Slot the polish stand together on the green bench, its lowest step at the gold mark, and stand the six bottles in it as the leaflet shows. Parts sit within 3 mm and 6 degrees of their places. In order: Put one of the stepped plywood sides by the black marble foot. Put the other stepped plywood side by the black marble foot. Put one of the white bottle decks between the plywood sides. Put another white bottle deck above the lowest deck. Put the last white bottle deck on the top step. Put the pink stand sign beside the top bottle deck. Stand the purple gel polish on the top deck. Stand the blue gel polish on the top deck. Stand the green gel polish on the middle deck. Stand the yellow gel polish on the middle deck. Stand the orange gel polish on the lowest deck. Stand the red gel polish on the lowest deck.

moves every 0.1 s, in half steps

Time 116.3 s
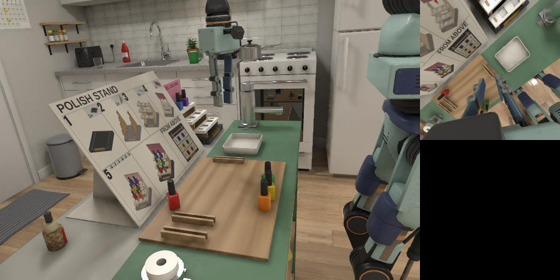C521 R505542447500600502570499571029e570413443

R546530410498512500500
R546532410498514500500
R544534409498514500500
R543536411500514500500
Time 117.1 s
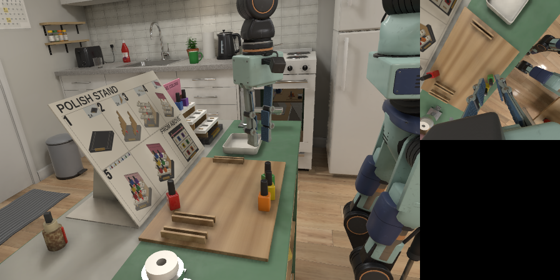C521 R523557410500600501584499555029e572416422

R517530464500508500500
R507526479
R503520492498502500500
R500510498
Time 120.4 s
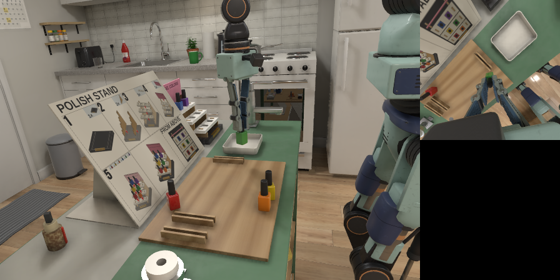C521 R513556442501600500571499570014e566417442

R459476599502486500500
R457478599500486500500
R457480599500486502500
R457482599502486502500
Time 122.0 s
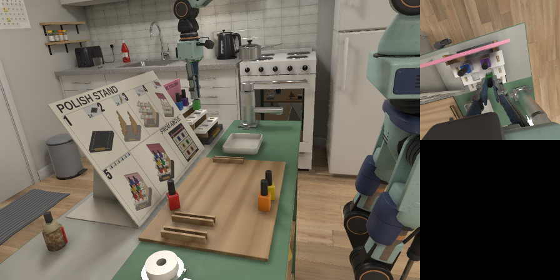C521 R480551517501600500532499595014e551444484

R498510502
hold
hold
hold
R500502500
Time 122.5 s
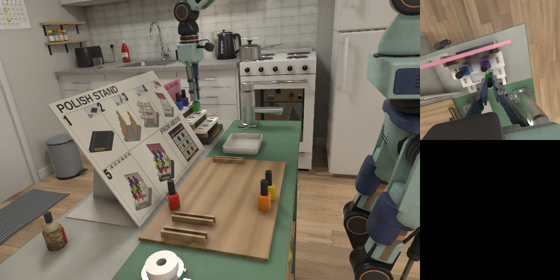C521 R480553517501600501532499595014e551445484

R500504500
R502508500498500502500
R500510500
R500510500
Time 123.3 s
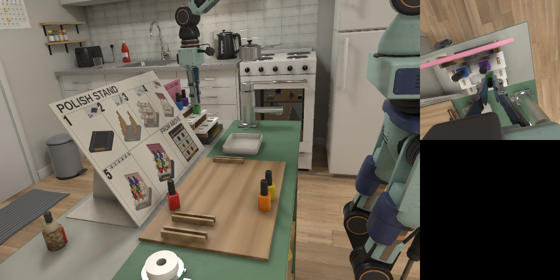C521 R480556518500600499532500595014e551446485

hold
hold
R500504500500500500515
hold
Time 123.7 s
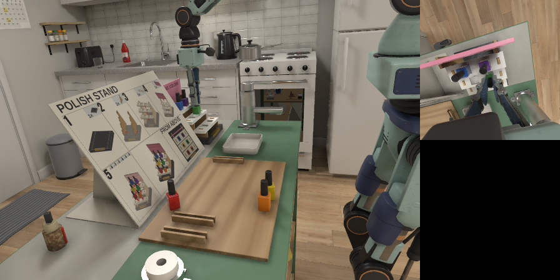C521 R480556518500600500532500595014e551446485

hold
hold
hold
hold
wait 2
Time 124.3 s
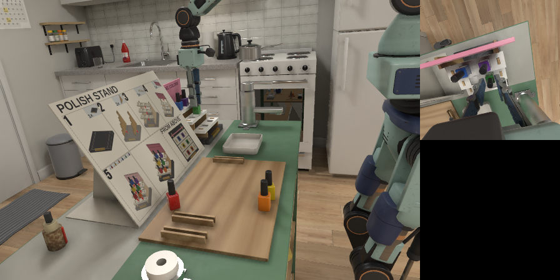C521 R480557518500600500532500595029e551447485

R500482498
R503462494500502500500
R509442479500512500500
R514430462500524500500
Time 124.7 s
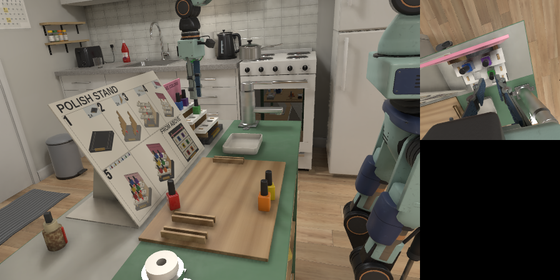C521 R481547514500600500538500592029e553441483

R521432440500530498500
R530442422500532498500
R534458408500532498500
R538472405500530498500
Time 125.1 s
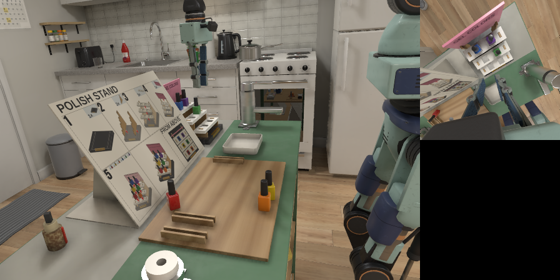C521 R488536497500600501559500581029e559426471

R539486403500528498500
R541496401498528498500
R541504401498526500500
R541508401500526500500
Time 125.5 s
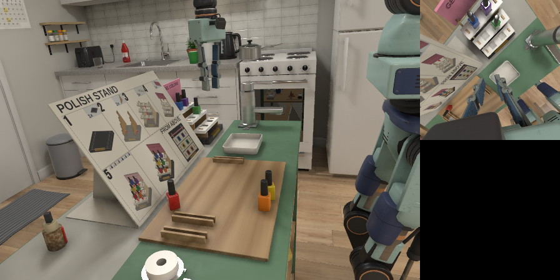C521 R497536475500600501575500566029e566416458

R541512403500524498500
R539516401498522498500
R539520401498522498500
R536522404498522500500
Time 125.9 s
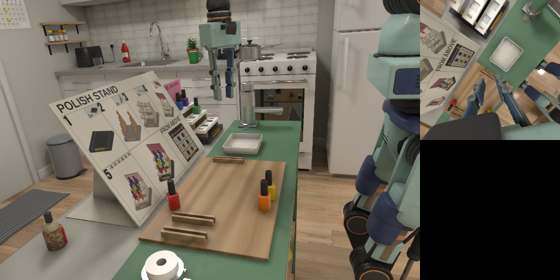C521 R505539453500600501585499552029e571412448

R537526402498522500500
R535526402500522500500
R533526400500522498500
R532528404498520498500
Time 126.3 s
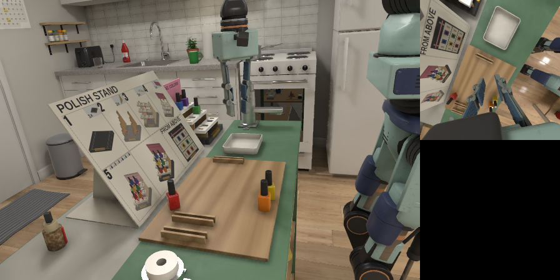C521 R513545431501600501593499537029e573412437

R530532403498522500500
R530532403498522500500
R531534401500522500500
R526534407500524500500
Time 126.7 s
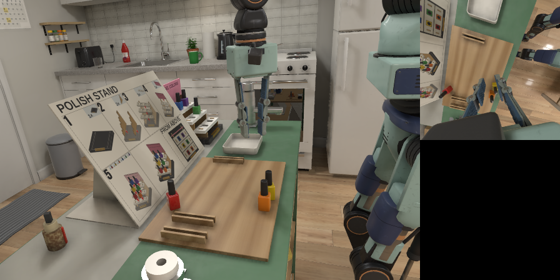C521 R519553410501600502598499521029e573414425

R522536416498524500500
R518534430498524500500
R514532444498520502500
R510530459498512502500
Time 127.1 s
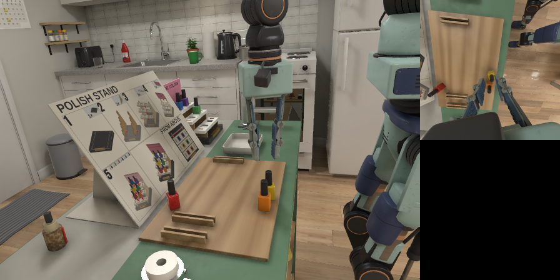C521 R523560396500600501600500505029e573419413

R505524479500506500500
R501518490
R502510498
hold
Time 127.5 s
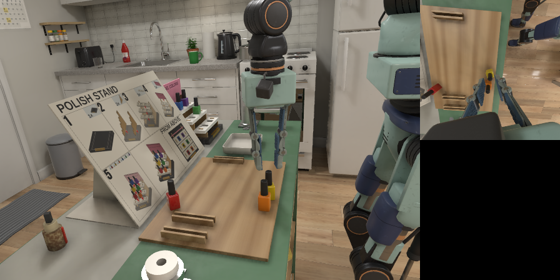C521 R524564394500600501600499503029e571422410

R500500502
hold
R500502500
R500514500
R500528500
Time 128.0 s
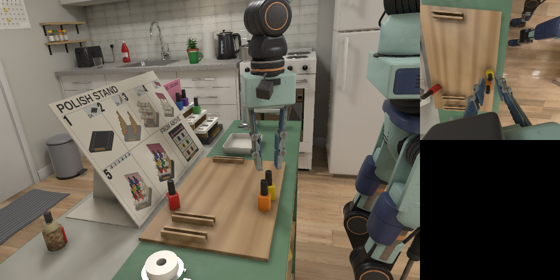C521 R524564394500600501600500503029e571423410

R500534500498502500500
R500532500
R500524502
R500518500
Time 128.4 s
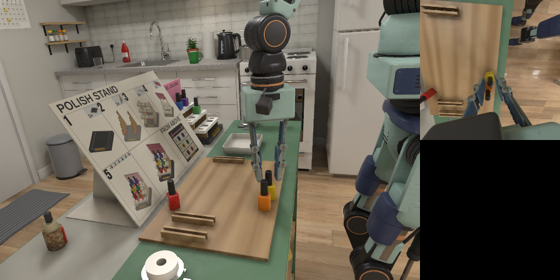C521 R524572394501600500600499502029e567427409

hold
hold
R500500500500500500479
hold
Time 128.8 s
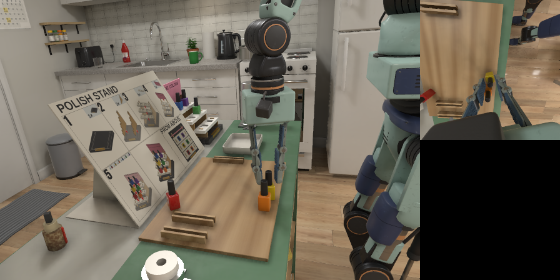C521 R524573394501600500600499502029e566428409

hold
hold
hold
hold
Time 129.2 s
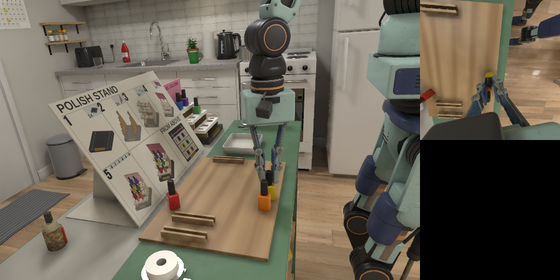C521 R524573394501600500600499502014e566428409

hold
hold
R497482508500496500500
R493464517500492500500
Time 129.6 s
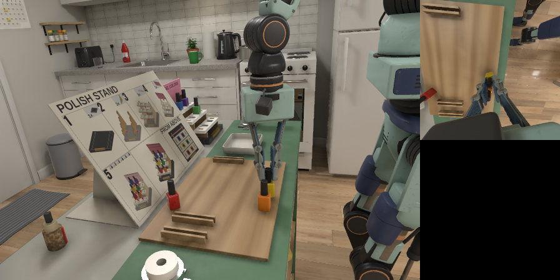C521 R523571394501600500600499503014e567427410

R485458544500480500500
R478460569500470500500
R471464587500468500500
R465466598500470500500
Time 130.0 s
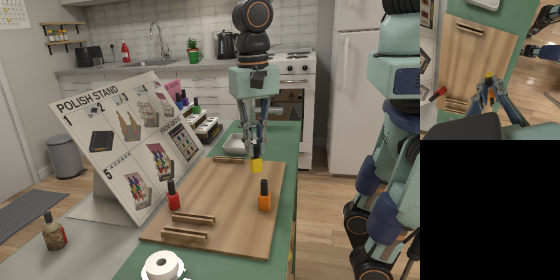C521 R518562411500600500597500525014e567420421

R463470600500474498500
R461474599502474498500
R461476599502474500500
R459476599500476500500
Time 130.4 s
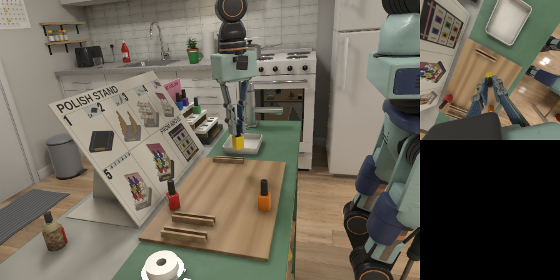C521 R510556433501600500590499544014e565418436

R457476599500476500500
R455478598502476500500
R455480598502476502500
R453480598500474500500
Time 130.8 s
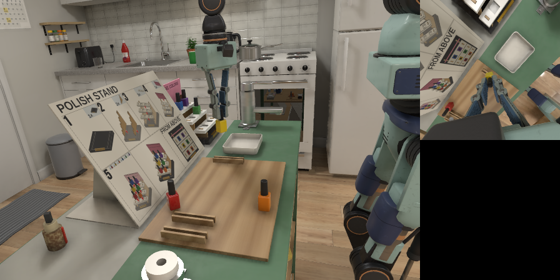C521 R500551455501600500580499560014e562419449

R453482598500474500500
R451484598500472500500
R451488598502472500500
R451490598502472502500
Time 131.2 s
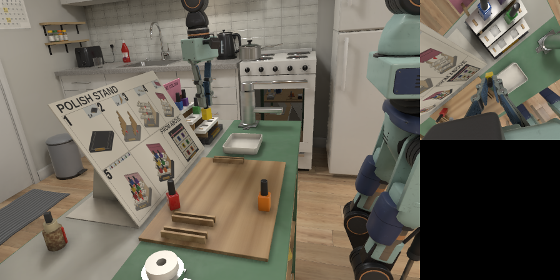C521 R489547476502600500566499576014e558425461

R451494596500470502500
R453496596500468502500
R459504587500466502500
R465508576502468502500
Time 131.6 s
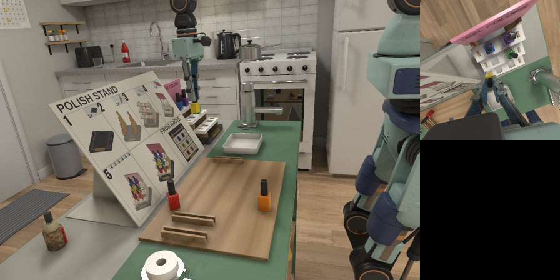C521 R479547497502600500545500589014e553435473

R473514561502472500500
R481520544500476500500
R488522525500486502500
R495520507
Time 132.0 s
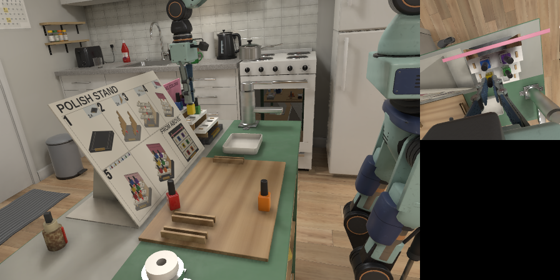C521 R476552505501600500532500595014e550443480

R498512500
R500504500502500500500
hold
hold
hold
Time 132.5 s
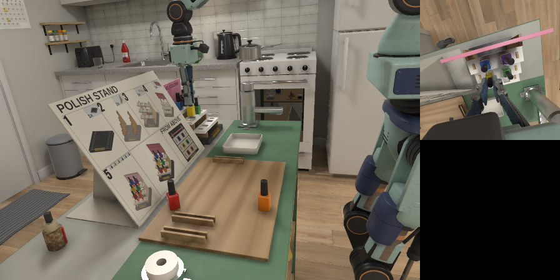C521 R476553505501600501531499595014e550444480

R500502500
R500506500500500498500
R500508500
R500510500
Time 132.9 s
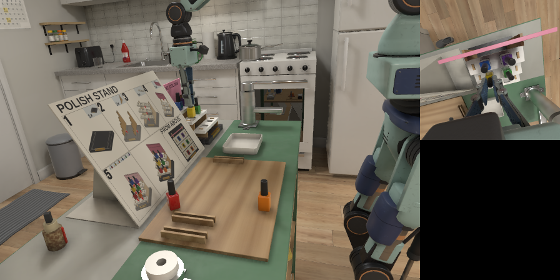C521 R476554505502600501531499595014e549445480

R502510500
R502510500
R500510500
R500510500
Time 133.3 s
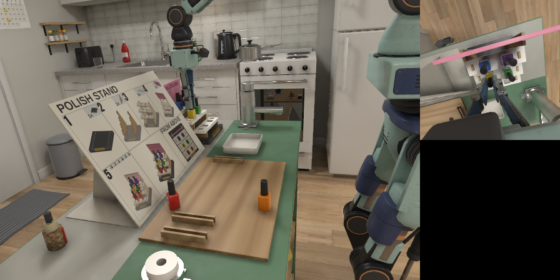C521 R476556505502600501531499595014e549446480

hold
hold
R500500500
hold
hold
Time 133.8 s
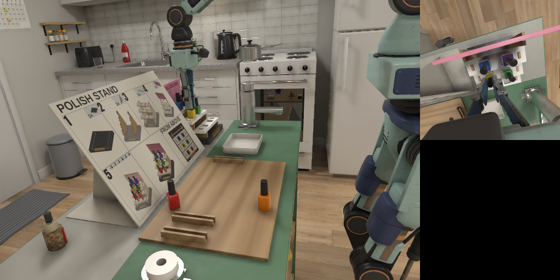C521 R476556505502600501531499595014e549446480

hold
R500500500500500500515
hold
hold
hold
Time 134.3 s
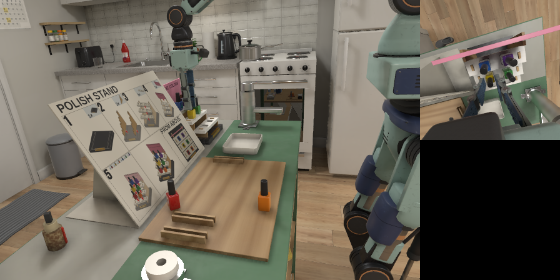C521 R476556505502600501531499595027e549446480

hold
hold
R500486498
R505468495
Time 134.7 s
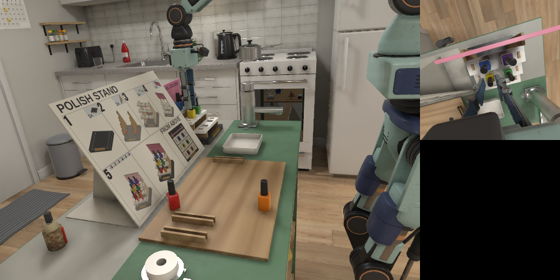C521 R476554505502600501531499595029e549445480

R513448480
R524438463
R535442440
R544456422
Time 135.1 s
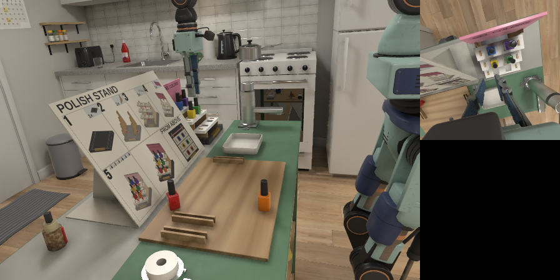C521 R482542495501600501532499595029e555433475

R545474412
R544484407
R542494407
R542500405
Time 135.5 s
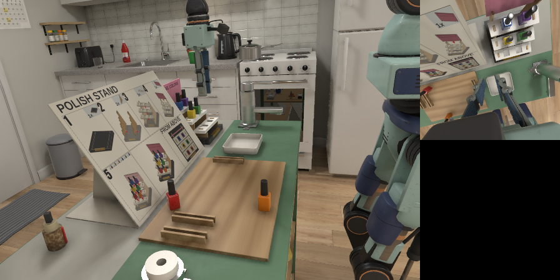C521 R492539474501600501532499595029e562421465

R540506405
R536510404
R535512402
R535514402
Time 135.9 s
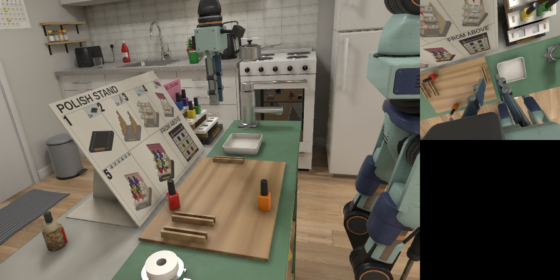C521 R500541453501600501531498595029e566416455

R532516406
R530518403
R528518403
R528520403500498502500
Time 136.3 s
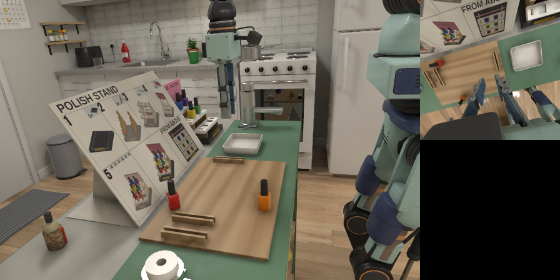C521 R506546431501600501531498595029e568415445

R528522403
R528522403498500500500
R528524403
R526526405
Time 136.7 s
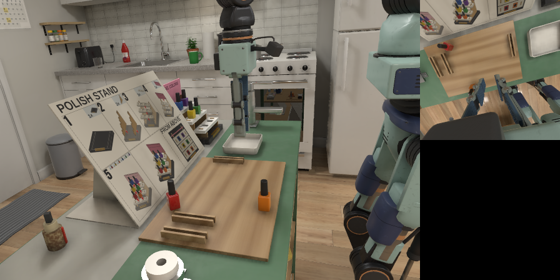C521 R512550413501600501531499595029e567416435

R524528406
R523528410
R522530418
R518530430
